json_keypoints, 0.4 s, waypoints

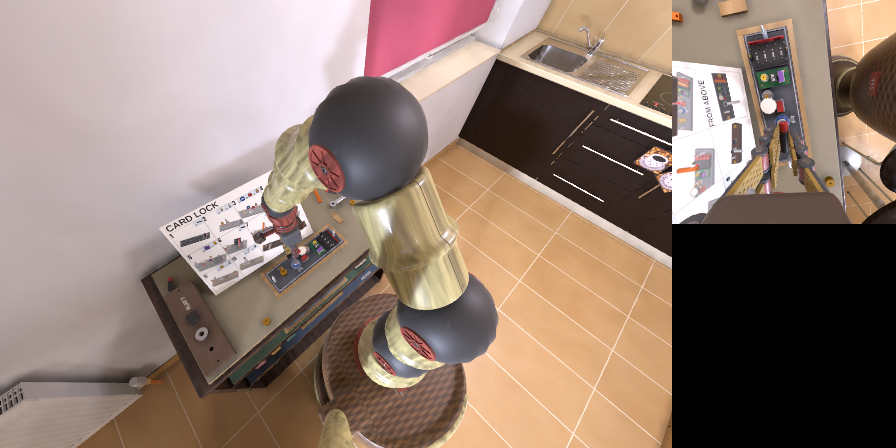R 436 99 134, 0 1 -100, -100 -8 0, 13. Base. Camera 37 159 901, 47 -26 -84, -49 -87 0
{"arm": {"points": [436.1, 97.0, 254.0, 452.8, 99.9, 134.0, 419.8, 97.2, 134.0]}, "base": [0.0, 0.0, 0.000]}

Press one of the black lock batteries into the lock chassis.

{"arm": {"points": [469.0, -3.2, 257.4, 483.8, -0.8, 137.5, 455.3, -5.3, 137.3]}, "base": [0.0, 0.1, 0.000]}
